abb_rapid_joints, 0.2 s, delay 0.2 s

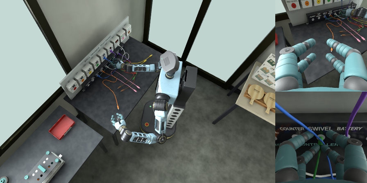R joints 8 13 -16 91 -43 -43 152, 627 -282 67, 89 -34 -30, -36 -93 -1, 24, tips 19 -22 131, 19 18 131, -19 6 132, -19 -11 133. L joints -19 38 48 119 104 -85 41, 400 360 255, 59 -69 -42, -76 -65 0, 22, tips 19 19 131, 19 -19 131, -19 -19 131, -19 19 131. Torso joints 664. Base. Camera 154 833 1731, 8 -45 -89, -98 -22 3
T_ROB_R: MoveAbsJ [8.4,12.8,-16.4,90.8,-42.8,-42.9,151.9], vmax, fine, tool0;
T_ROB_R: g_MoveTo 23.8;
T_ROB_R: Set_thumb [18.6,-22.1,131.0];
T_ROB_R: Set_index [18.6,17.9,130.6];
T_ROB_R: Set_middle [-18.6,6.2,131.8];
T_ROB_R: Set_ring [-18.6,-10.5,132.6];
T_ROB_L: MoveAbsJ [-18.8,38.3,48.2,119.2,104.4,-84.7,41.2], vmax, fine, tool0;
T_ROB_L: g_MoveTo 22.0;
T_ROB_L: Set_thumb [18.6,19.0,130.9];
T_ROB_L: Set_index [18.6,-19.2,130.9];
T_ROB_L: Set_middle [-18.6,-19.4,131.1];
T_ROB_L: Set_ring [-18.6,19.0,131.1];
Set_torso [663.8];
Set_base [0.0,0.0,0.0];

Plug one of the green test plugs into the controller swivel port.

T_ROB_R: MoveAbsJ [10.8,12.1,-16.0,87.0,-44.1,-41.4,153.1], vmax, fine, tool0;
T_ROB_R: g_MoveTo 28.8;
T_ROB_R: Set_thumb [18.6,-22.2,130.9];
T_ROB_R: Set_index [18.6,22.9,131.5];
T_ROB_R: Set_middle [-18.6,-3.4,127.7];
T_ROB_R: Set_ring [-18.6,0.9,128.3];
T_ROB_L: MoveAbsJ [-18.6,38.6,47.7,119.1,104.1,-84.4,41.4], vmax, fine, tool0;
T_ROB_L: g_MoveTo 22.3;
T_ROB_L: Set_thumb [18.6,19.5,130.9];
T_ROB_L: Set_index [18.6,-19.5,131.0];
T_ROB_L: Set_ring [-18.6,19.5,131.2];
Set_base [0.1,-0.1,0.0];
